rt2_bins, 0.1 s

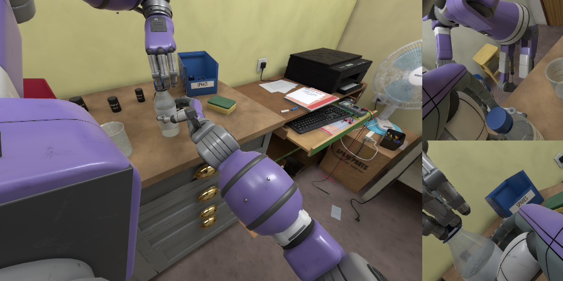R 384 446 83, -33 92 -21, 93 36 11, 56, tips 15 7 124, 21 80 125, 4 76 126, -12 74 122. L 381 448 165, 0 0 -100, 53 85 0, 29, tips 15 -22 124, 21 -71 125, 4 -62 125, -12 -61 122. Camera 170 60 330, 54 54 -65, 71 -71 0

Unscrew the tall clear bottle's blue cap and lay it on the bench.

0 128 128 128 128 128 128 158 128 136 127 128 124 127 128 126 127 128 128 128 128 128 128 128 128 128 183 128 128 128 128 128 128 128 129 128 128 129 128
